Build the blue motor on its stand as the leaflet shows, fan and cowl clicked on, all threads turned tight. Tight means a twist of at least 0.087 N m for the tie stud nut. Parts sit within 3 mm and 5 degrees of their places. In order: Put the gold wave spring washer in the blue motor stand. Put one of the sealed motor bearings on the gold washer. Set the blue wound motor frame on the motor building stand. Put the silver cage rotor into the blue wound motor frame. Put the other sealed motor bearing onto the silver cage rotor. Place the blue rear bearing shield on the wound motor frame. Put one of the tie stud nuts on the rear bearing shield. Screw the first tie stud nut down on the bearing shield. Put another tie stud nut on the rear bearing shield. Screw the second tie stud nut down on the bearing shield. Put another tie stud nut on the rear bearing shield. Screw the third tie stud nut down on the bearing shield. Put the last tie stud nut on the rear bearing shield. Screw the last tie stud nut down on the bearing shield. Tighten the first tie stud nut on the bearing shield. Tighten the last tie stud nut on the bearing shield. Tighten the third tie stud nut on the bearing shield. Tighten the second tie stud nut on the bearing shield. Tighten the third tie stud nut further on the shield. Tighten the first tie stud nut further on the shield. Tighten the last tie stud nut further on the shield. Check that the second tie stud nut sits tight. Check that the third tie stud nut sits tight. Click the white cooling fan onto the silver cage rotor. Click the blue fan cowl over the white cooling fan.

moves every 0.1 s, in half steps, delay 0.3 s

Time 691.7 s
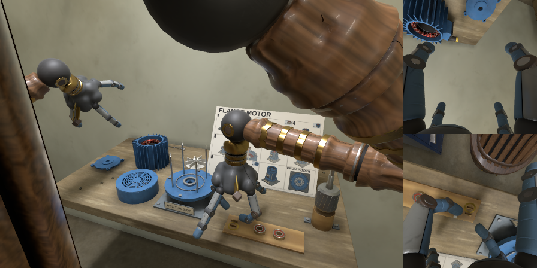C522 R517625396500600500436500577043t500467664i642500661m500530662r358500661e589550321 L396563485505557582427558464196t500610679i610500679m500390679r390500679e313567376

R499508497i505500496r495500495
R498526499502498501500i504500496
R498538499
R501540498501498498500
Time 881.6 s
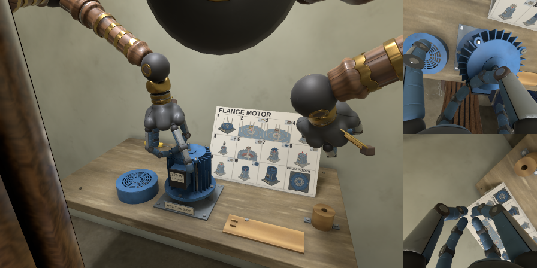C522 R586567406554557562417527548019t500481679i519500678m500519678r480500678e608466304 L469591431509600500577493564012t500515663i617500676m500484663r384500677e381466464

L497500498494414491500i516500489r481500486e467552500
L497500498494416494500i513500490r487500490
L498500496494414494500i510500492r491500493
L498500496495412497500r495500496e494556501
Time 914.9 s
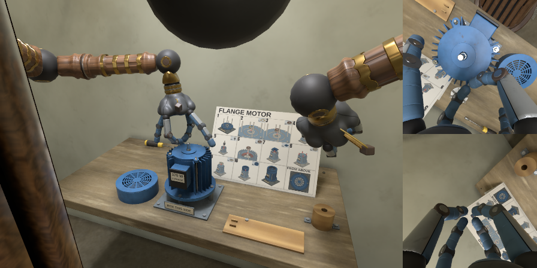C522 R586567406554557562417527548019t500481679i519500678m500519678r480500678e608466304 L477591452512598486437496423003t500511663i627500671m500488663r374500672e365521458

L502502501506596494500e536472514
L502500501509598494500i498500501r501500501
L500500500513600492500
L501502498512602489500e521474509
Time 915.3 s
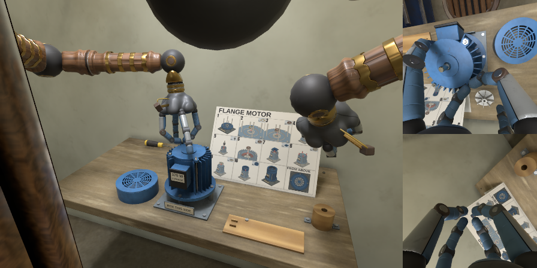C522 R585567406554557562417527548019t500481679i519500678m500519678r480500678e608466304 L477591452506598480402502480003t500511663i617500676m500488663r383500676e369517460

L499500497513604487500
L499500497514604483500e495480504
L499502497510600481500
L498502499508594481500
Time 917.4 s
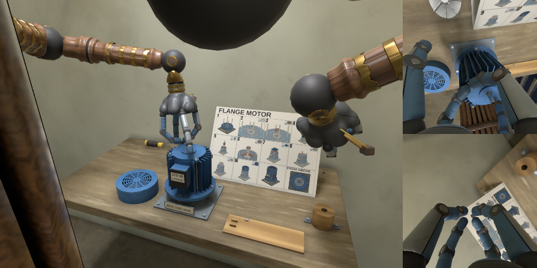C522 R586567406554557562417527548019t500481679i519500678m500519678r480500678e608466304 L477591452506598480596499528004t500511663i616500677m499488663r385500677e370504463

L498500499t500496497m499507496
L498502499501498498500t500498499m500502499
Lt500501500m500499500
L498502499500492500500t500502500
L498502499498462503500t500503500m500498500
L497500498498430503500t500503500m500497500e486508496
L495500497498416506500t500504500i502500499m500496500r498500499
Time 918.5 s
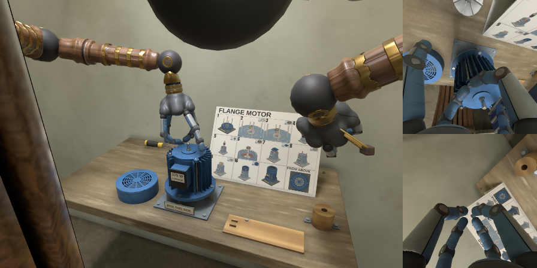C522 R586567406554557562417527548019t500481679i519500678m500519678r480500678e608466304 L477591452511598484574503567011t500515663i616500677m500485662r385500677e366506462

L501498498500416514500i516500489e524504504
L498500499499414516500i513500491r489500492
L499500497495410518500i509500492r493500494e531506504
L498498499492406519500i505500495r494500495
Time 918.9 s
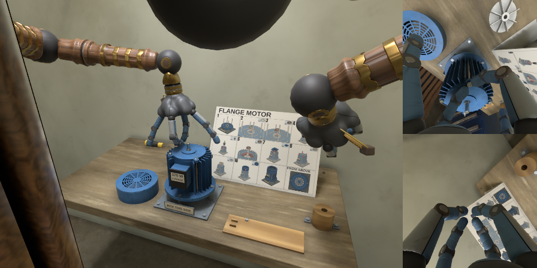C522 R586567406554557562417527548019t500481679i519500678m500519678r480500678e608466304 L477591452510599492519506598014t500517663i631500669m500483662r368500668e367507462

L498498499491402518500i503500497e529516500
L497500501489398517500
L497500501486398514500e503524495
L497500501486398510500
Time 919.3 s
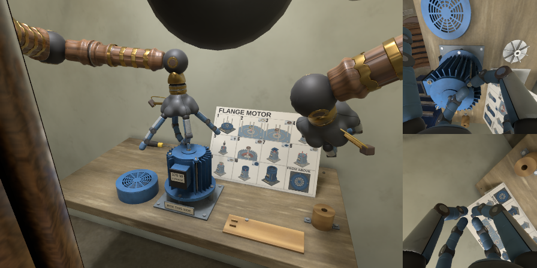C522 R586567406554557562417527548019t500481679i519500678m500519678r480500678e608466304 L477591452502600493451507587014t500517663i644500659m500483662r356500659e372508463

L497498501489400509500e484526492
L496500499490402508500
L497498498494404506500e472524488
L497498498497408505500
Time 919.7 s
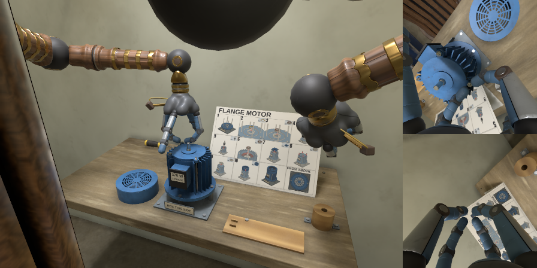C522 R586567406554557562417527548019t500481679i519500678m500519678r480500678e608466304 L477591452501599483404505527014t500517663i646500657m500483662r354500658e373513462

L497500498498410506500
L497500498500410507500e484518492
L497498498502412508500
L497498498501414510500
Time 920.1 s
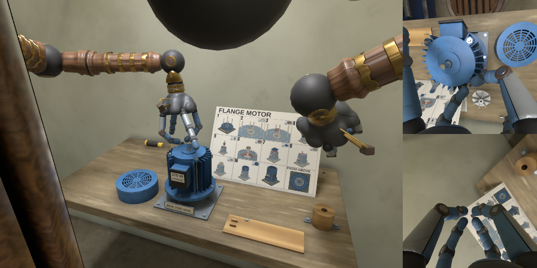C522 R586567406554557562417527548019t500481679i519500678m500519678r480500678e608466304 L477591452509598482410500456014t500517663i646500657m500483662r354500658e367518459

L498500496499416512500e512514496
L499498497500416514500
L499498497499414516500e526512500
L498500499496412517500
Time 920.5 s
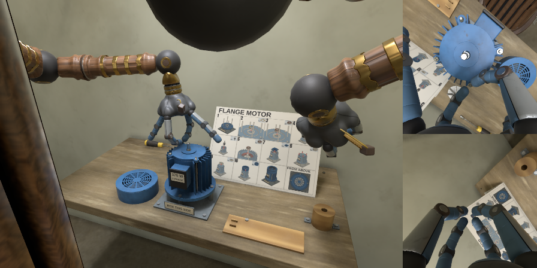C522 R586567406554557562417527548019t500481679i519500678m500519678r480500678e608466304 L477591452512599489458495409014t500517663i646500657m500483662r354500658e364523457

L497500501495408518500e532516499
L498498499492404519500
L498498499492414516500e527520496
L498500499494452508500
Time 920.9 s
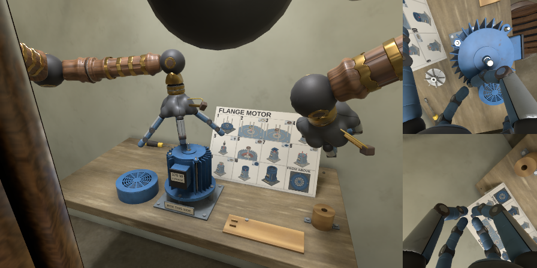C522 R586567406554557562417527548019t500481679i519500678m500519678r480500678e608466304 L477591452506600494523493403014t500517663i646500657m500483662r354500658e369526457

hold
L497498498500500500500
hold
Lt500496500m500503500
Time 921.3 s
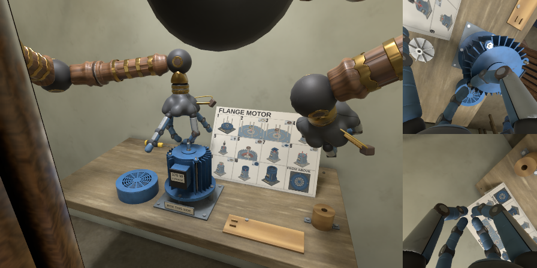C522 R586567406554557562417527548019t500481679i519500678m500519678r480500678e608466304 L477591452499599489573493432014t500517663i646500657m500483662r354500658e374530456

Lt500495500m500504500
Lt500495500m500504500
L497498498t500495500m500505500
Lt500500499m500505500
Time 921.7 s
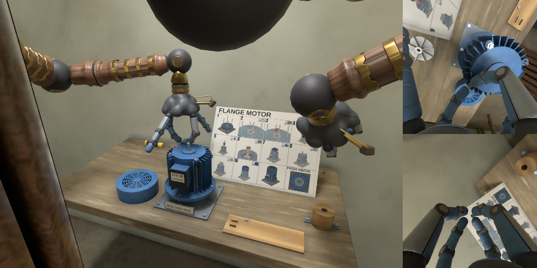C522 R586567406554557562417527548019t500481679i519500678m500519678r480500678e608466304 L477591452499599489573494432011t500515663i646500657m500484663r354500658e374529456

Lt500499499m500501499
L497500498501512498500t500497497i497500503m500504496r502500502
L497500498504550491500i495500504r505500504
L497500498508584484500i493500506m500504497r506500505e479478506
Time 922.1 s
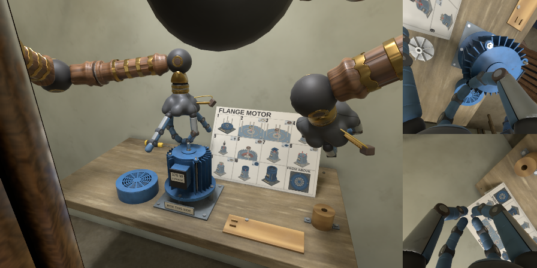C522 R586567406554557562417527548019t500481679i519500678m500519678r480500678e608466304 L477591452499599489573494432005t500512663i646500657m500488664r354500658e374529456

L496500499509594482500t500497498i492500506r505500504
L496500499508592481500i493500505m500505496r507500505e472480503
L496500499503590481500t500496498i492500506m500506496r508500506
L497500501501586484500i493500505m500507496r508500506e477486502
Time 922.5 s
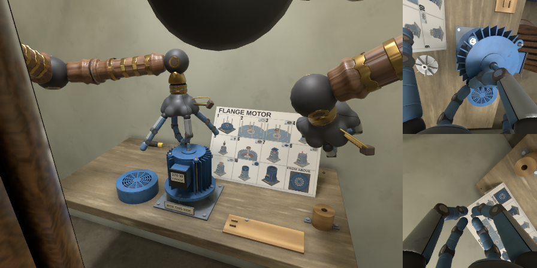C522 R586567406554557562417527548019t500481679i519500678m500519678r480500678e608466304 L477591452503600493537493407004t500511662i640500662m500487662r359500662e372527457

L497500501500584486500t500495497i492500505m500508495r508500505
L499500502499586487500i492500505m500508494r507500505e495486504
L499500502499586487500i492500505r507500504
L499502502499586490500i491500505r506500504e512484508
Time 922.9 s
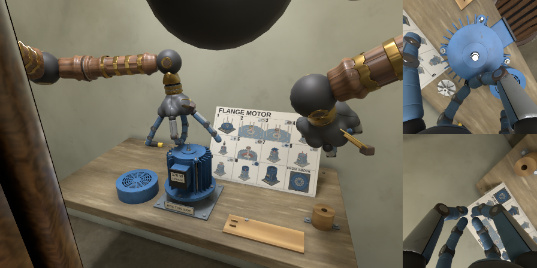C522 R585567406554557562417527548019t500481679i519500678m500519678r480500678e608466304 L477591452511599491470495405004t500511662i631500669m500488662r368500668e366523457

L499502502500588493500i492500504r504500502
L502502501502590494500i494500503r503500502e530478513
L502502501504594493500
L502502501507596493500e534474513
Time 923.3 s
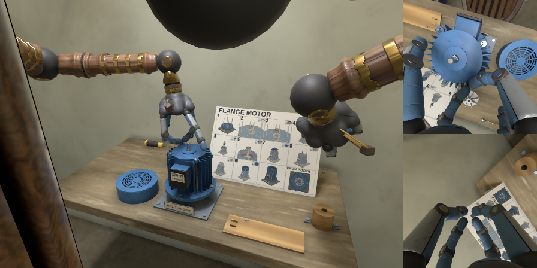C522 R585567406554557562417527548019t500481679i519500678m500519678r480500678e608466304 L477591452510598483418499443004t500511662i621500674m500488662r376500674e365520458

L501500498509598494500
L501500498513602492500
L501500498512604489500i499500500m500508494r499500499e516474508
L499500497513602484500
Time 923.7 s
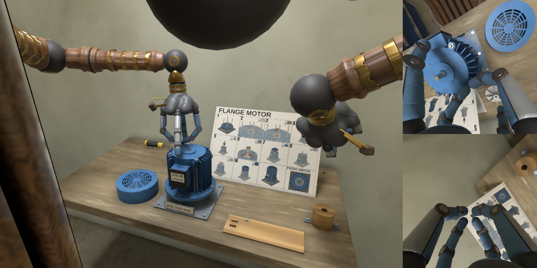C522 R585567406554557562417527548019t500481679i519500678m500519678r480500678e608466305 L477591452502598482401504512004t500511662i617500677m500488662r378500675e371514461

L499500497514602483500e491480503
L499502497512598482500r502500501
L499502497508594481500
L499502497505590482500e478494497
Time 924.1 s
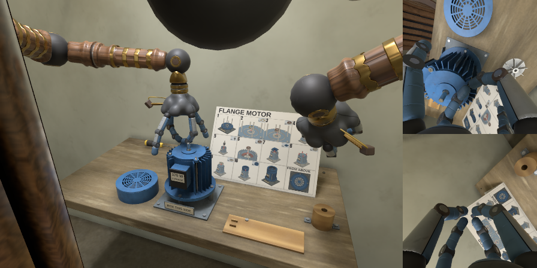C522 R586567406554557562417527548019t500481679i519500678m500519678r480500678e608466304 L477591452501600491438508578004t500511662i616500677m500488662r378500674e373509463

L497502498501586484500
L497502498501584484500
L498502499500584486500e487500498
L498502499499584487500
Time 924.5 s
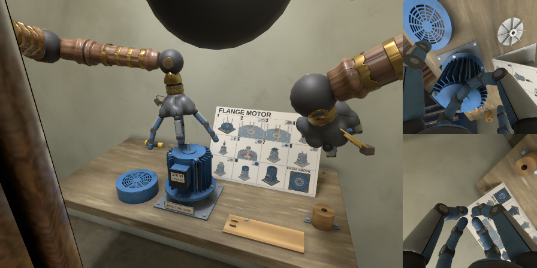C522 R585567406554557562417527548019t500481679i519500678m500519678r480500678e608466304 L477591452509599493506506600004t500511662i616500677m501488662r379500675e368506463

L498502499499584490500
L498502499499586490500e517496504
L498502499500586493500
L498502499501570496500
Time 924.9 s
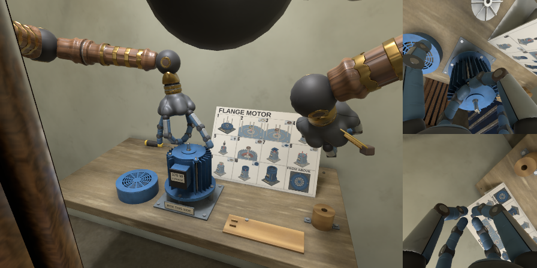C522 R586567406554557562417527548019t500481679i519500678m500519678r480500678e608466304 L477591452512598486565503576004t500511663i616500677m500488662r379500675e365505462

L498502499501536498500
L498502499
hold
hold
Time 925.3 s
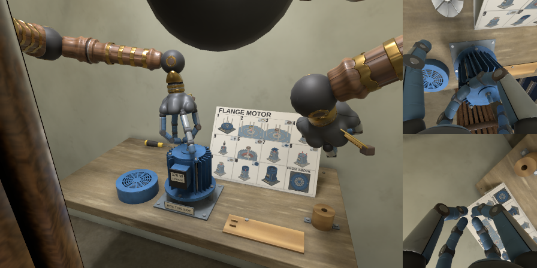C522 R586567406554557562417527548019t500481679i519500678m500519678r480500678e608466304 L477591452507598480595499530004t500511663i616500677m500488662r379500675e369504463

L498498499500500500500
Lm498508494r501500500
hold
Lr502500500
L497500498t500497498m499506496
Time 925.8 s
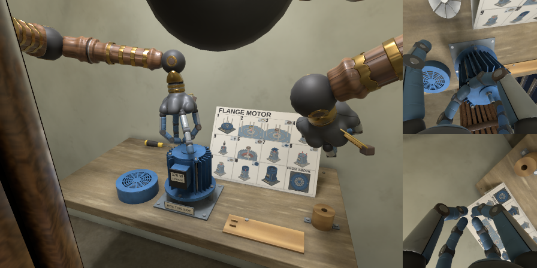C522 R586567406554557562417527548019t500481679i519500678m500519678r480500678e608466304 L477591452507598480596499528004t500511663i616500677m500488662r379500675e370504463

Lt500499499m500501499r499500500
L498502499500498500500t500501500m500499500
Lt500502500m500498500
L497502498500488500500t500503500m500497500
L497500498499456502500t500503500m500497500
L496498499499426504500t500503500m500497500e483504496
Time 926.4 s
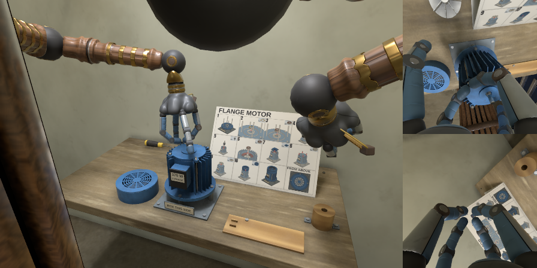C522 R586567406554557562417527548019t500481679i519500678m500519678r480500678e608466304 L477591452507598480596499529004t500511662i616500677m500487662r380500675e370504463

L496498499500416507500t500503500i514500493r488500493
L498498496499416509500i517500491m500499501r484500490
L498498496501414510500i517500490r484500490e498506499
L498498499501414513500i516500489r487500490
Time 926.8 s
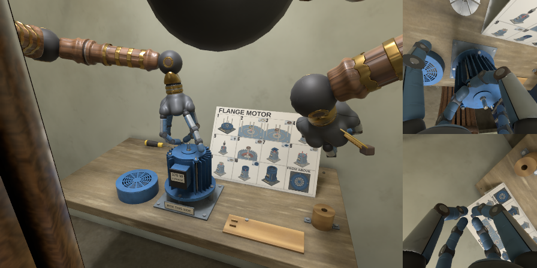C522 R586567406554557562417527548019t500481679i519500678m500519678r480500678e608466304 L477591452511598484577502563012t500515663i616500677m500484662r380500675e367505462

L498498499500416514500i514500490r490500491e519500503
L499500497499416516500r495500496
L499500497498414518500i504500496r497500497
L499500497495410518500i502500498r497500497e531508504
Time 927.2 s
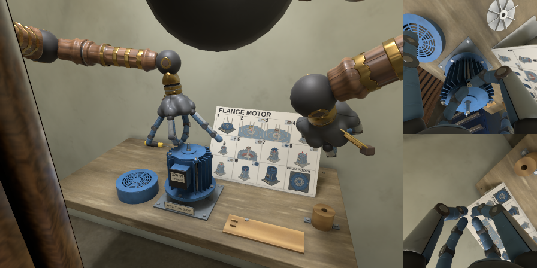C522 R586567406554557562417527548019t500481679i519500678m500519678r480500678e608466304 L477591452511599491523506597014t500516663i639500664m500483663r361500664e366506462

L498498499492406519500i504500497r495500496
L498498499491402518500r496500497e522514500
L497500501487398516500i502500498
L497500501487396513500i501500499r495500496e503524495
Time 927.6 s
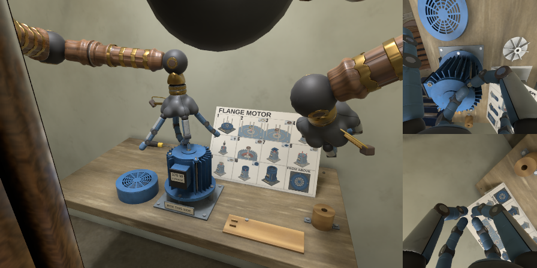C522 R586567406554557562417527548019t500481679i519500678m500519678r480500678e608466304 L477591452502600493457508590014t500516662i642500661m500483663r362500665e371507463

L497500501488398511500r496500496
L497498501489400509500e482526491
L496498499491402506500r496500497
L496498499494404506500e472526488
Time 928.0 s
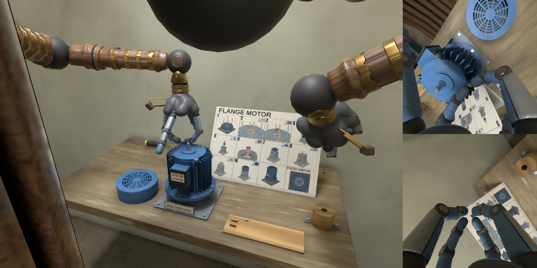C522 R586567406554557562417527548019t500481679i519500678m500519678r480500678e608466304 L477591452500599484406505532014t500516662i646500657m500483663r357500660e373512462

L495500497497408505500r497500497
L497500498498410506500e478520490
L497498498500412507500
L497498498501414510500
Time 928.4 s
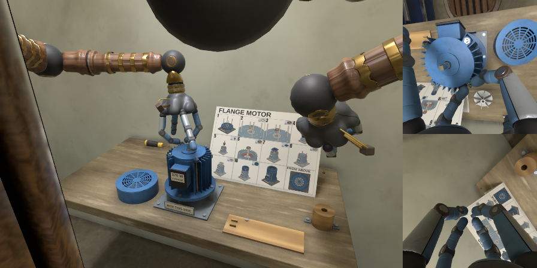C522 R586567406554557562417527548019t500481679i519500678m500519678r480500678e608466304 L477591452508598481408500460014t500516662i646500657m500483663r355500658e368517460

L498500496499414512500e505514496
L499500497501416513500
L499498497500416514500
L499498497499412516500e527514499
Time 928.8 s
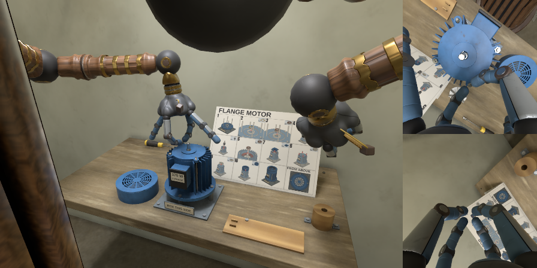C522 R586567406554557562417527548019t500481679i519500678m500519678r480500678e608466304 L477591452512599488453495412014t500516662i646500657m500483663r354500658e364522458

L498498499496410517500
L498498499493408517500e532516499
L498500499491404518500
L497500501492422516500
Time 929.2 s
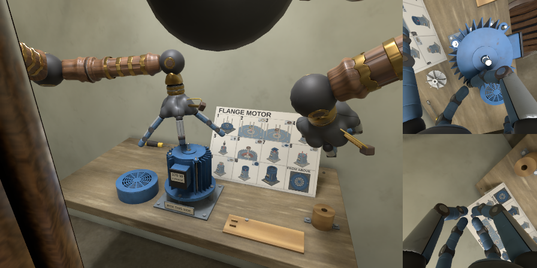C522 R586567406554557562417527548019t500481679i519500678m500519678r480500678e608466304 L477591452506600494518493402014t500516662i646500657m500483663r354500658e368525457

L498500499496460509500
hold
L497498498
hold
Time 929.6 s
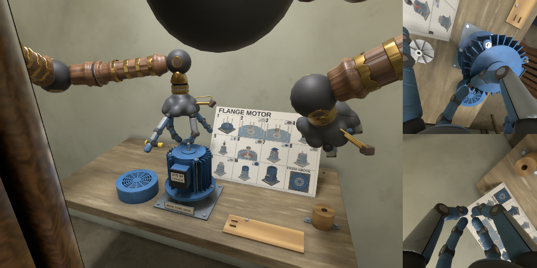C522 R586567406554557562417527548019t500481679i519500678m500519678r480500678e608466304 L477591452499599489572493431014t500516662i646500657m500483663r354500658e374529456

hold
Lt500498500m500502500
Lt500495500m500505500
hold
Lt500495500m500505500
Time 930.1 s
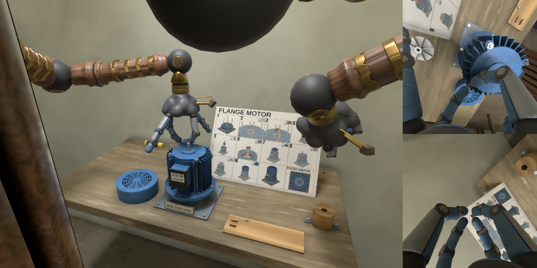C522 R586567406554557562417527548019t500481679i519500678m500519678r480500678e608466304 L477591452499599489573494432014t500516662i646500657m500483663r354500658e374530456

Lt500495501m499500500
L498498499501506498500t500499499i499500501m500503498e501492503
L497500498504542491500t500498497i495500504m500506495r504500504e489484505
L496502499508580484500i493500506r508500506
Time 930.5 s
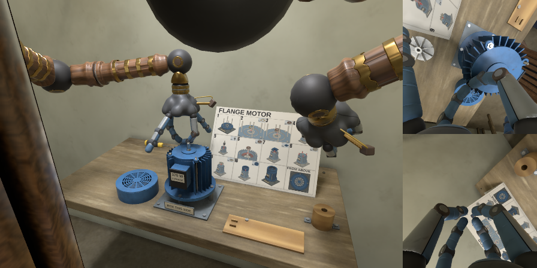C522 R586567406554557562417527548019t500481679i519500678m500519678r480500678e608466304 L477591452499599489573494432005t500511663i646500657m500487664r354500658e374530456

L496500499509594482500t500497498i492500506m501507496r508500506e475480505
L496500499507592483500i492500506r506500505
L496500499505590482500i492500506r506500505e473484501
L497500501502588482500i494500504m500506497r507500505
